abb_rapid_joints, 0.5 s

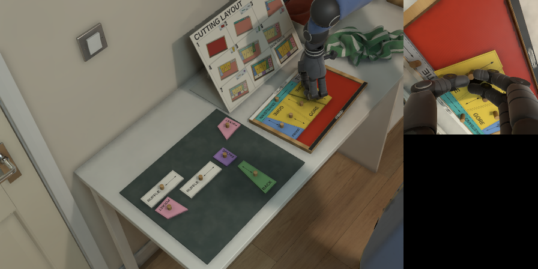R joints 130 47 -123 128 -71 19 18, 603 -256 22, 0 1 -100, -85 53 0, 1, tips 0 -14 159, 15 13 161, -15 5 158. Torso joints 443. Camera -47 860 1313, 48 -44 -76, -75 -66 -9
MoveAbsJ [129.7,46.7,-123.5,127.8,-71.2,18.7,18.3], vmax, fine, tool0;
g_MoveTo 0.6;
Set_thumb [0.0,-14.1,159.0];
Set_index [15.2,13.3,160.8];
Set_middle [-15.2,4.6,158.1];
Set_torso [442.6];

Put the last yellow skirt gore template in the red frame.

MoveAbsJ [129.2,46.5,-123.5,127.7,-71.0,18.2,18.4], vmax, fine, tool0;
g_MoveTo 0.0;
Set_thumb [0.0,-9.2,156.0];
Set_index [15.2,6.6,157.8];
Set_middle [-15.2,4.5,158.2];
